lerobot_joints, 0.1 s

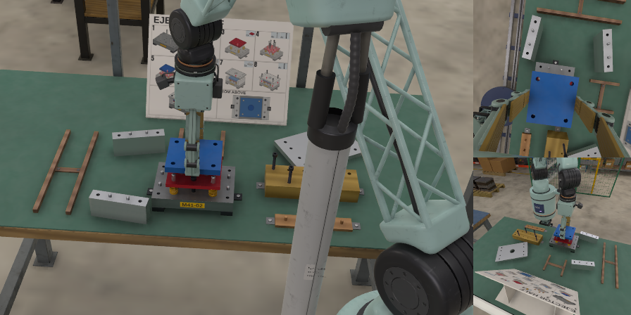R joints -39 33 117 -1 30 -51, 551 420 140, 1 0 -100, 100 0 1, 116. Torso joints 163. Base. Camera -619 326 1069, 78 -1 -63, 3 -100 5
{"j1.pos": -39.1, "j2.pos": 33.0, "j3.pos": 116.7, "j4.pos": -0.6, "j5.pos": 30.1, "j6.pos": -50.6, "grip.pos": 66, "t1.pos": 163.2, "forward.pos": 0.0, "left.pos": 0.0, "turn_left.pos": 0.0}

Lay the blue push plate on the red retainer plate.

{"j1.pos": -39.0, "j2.pos": 34.0, "j3.pos": 117.2, "j4.pos": -0.7, "j5.pos": 28.7, "j6.pos": -50.5, "grip.pos": 59, "t1.pos": 163.3, "forward.pos": 0.0, "left.pos": -0.2, "turn_left.pos": 0.0}
